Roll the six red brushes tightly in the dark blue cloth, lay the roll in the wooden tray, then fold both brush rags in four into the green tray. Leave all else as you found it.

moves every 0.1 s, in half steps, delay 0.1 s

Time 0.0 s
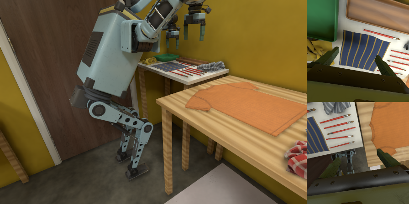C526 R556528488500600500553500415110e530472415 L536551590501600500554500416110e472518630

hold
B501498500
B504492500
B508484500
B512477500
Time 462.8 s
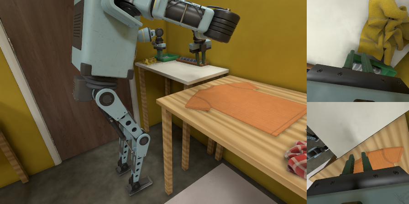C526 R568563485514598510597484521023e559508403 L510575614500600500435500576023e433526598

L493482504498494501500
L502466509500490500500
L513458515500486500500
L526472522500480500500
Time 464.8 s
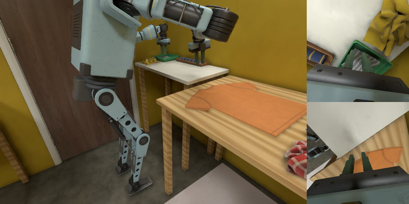C526 R567563486515598510596484521023e559508403 L519567619500600500421500561023e450528589

hold
hold
hold
L495502497
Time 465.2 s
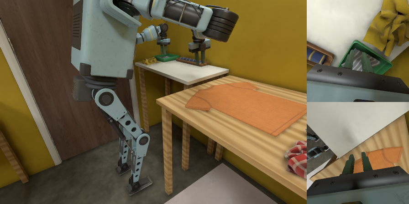C526 R567563486515598510596484521023e559508403 L519567619500600500421500561023e451530587

L486504493
L477508488e468514509
L472510485e458512515
L470516483e455510514
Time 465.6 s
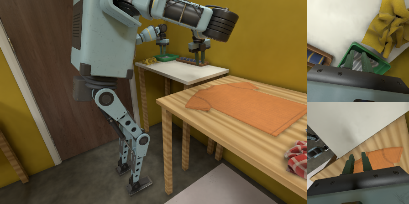C526 R567563486514598510596484521023e559508403 L516568618500600500421500561023e447531587

L473518483e459506513
L478526487e465504511
L485530492e477506504
L492528496e487508497
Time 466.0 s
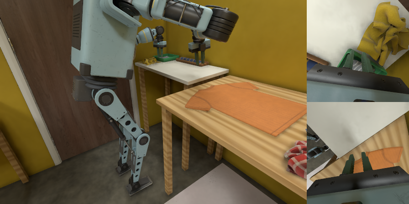C526 R567563486515598510596484521023e559508403 L510572614500600500421500561023e438533590

L496520498
L499510498
hold
hold
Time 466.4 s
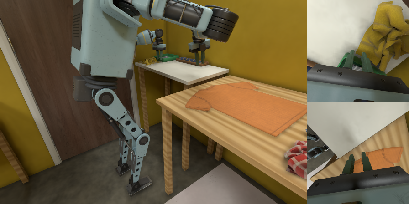C526 R567563486514598510596484521023e559508403 L509577614500600500421500561023e437534590

L500506500500502500500
L498510501500504500500
L497516503500506500500
L497518503500508500500
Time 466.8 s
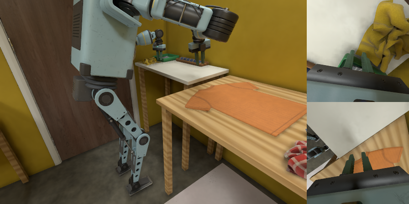C526 R567563486514598510596484521023e559508403 L509579614500600500422500563023e436535590

L498520501500510500500
L498520501500510500500
L498518501
L498512501500504500500
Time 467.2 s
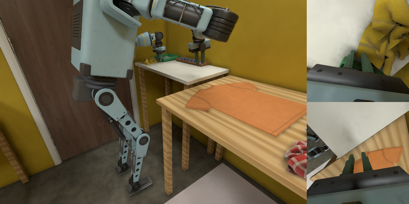C526 R567563486514598510596484521023e559508403 L508582614500600500426500568023e436535590

hold
hold
L500504500500500500497
hold
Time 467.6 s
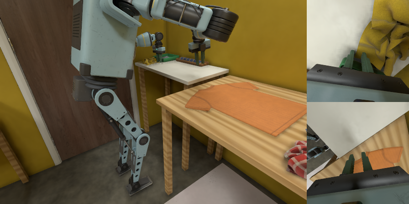C526 R567563486514598510596484521023e559508403 L508583614500600500427500569023e435535590

L498502501499500498496
hold
hold
hold
L498504501500500500496
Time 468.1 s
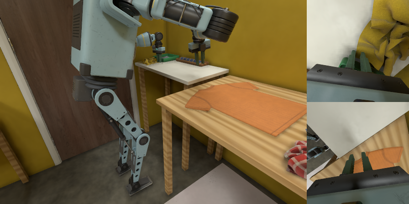C526 R567563486514598510596484521023e559508403 L508583615500600500427500569016e435535590

hold
hold
hold
L497504503500500500496
L495504504
